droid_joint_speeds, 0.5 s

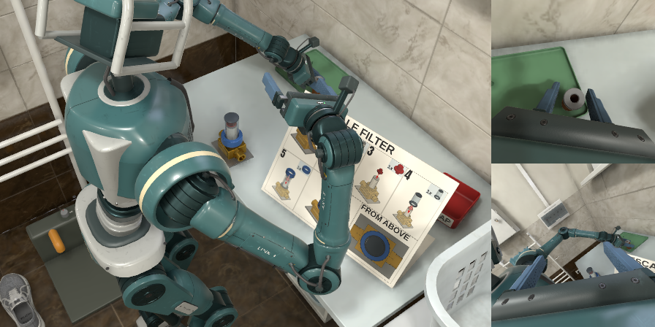R joints 45 35 15 130 -67 84 17, 324 -160 448, 21 97 -12, 91 -24 -33, 110. L joints 91 31 -122 74 -111 19 40, 673 160 47, 64 -31 -70, -43 -90 1, 50. Torso joints 428. Base. Camera -161 -798 1134, 33 56 -76, 87 -50 0

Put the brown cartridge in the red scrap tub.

[0.00, 0.00, 0.00, 0.00, 0.00, 0.00, 0.00, 0.00, 0.01, -0.01, -0.01, -0.01, 0.06, 0.01, -0.05, 0.81, 0.000, 0.000, 0.000, 0.000]
